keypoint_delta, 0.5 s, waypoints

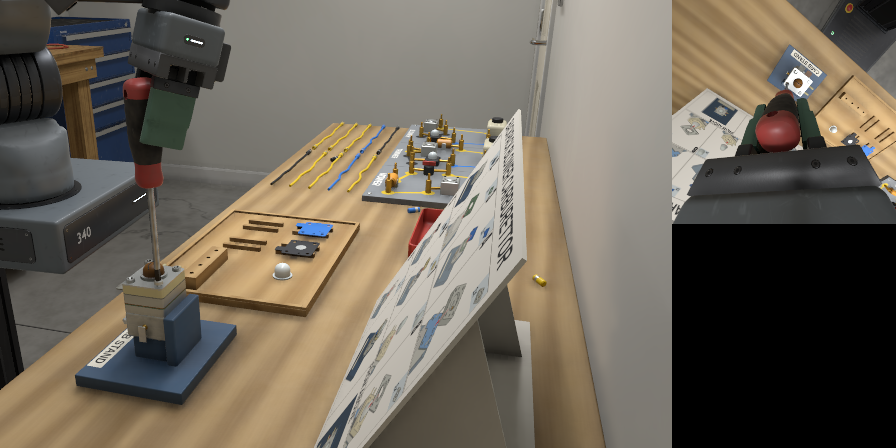R -166 138 597, -25 96 -15, -51 1 86, 32. Base. Camera 1221, 0 36 93, 100 -1 0

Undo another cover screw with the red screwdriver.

R451501521562500516576500422 B500500500
